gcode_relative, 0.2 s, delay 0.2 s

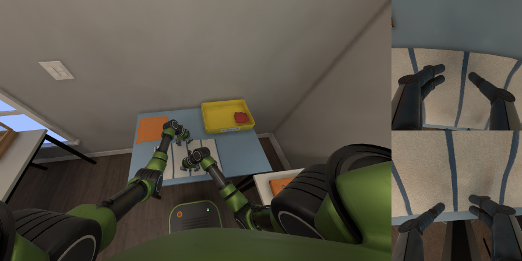R 379 -13 825, 0 -2 -100, 0 -100 2, 44, tips 0 -31 146, 12 30 147, -12 30 147. L 582 11 825, -1 2 -100, 1 -100 -2, 43, tips 0 31 146, 12 -30 147, -12 -30 146. Base. Head -8 56. Camera 105 -10 1698, 55 -8 -83, -14 -99 0

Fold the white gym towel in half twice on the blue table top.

T1 G91 G1 X0.0 Y-0.4 Z0.5 A0.0 B0.0 C0.0 S44.4
T2 G91 G1 X-0.1 Y-0.5 Z0.5 A0.0 B0.0 C0.0 S43.4
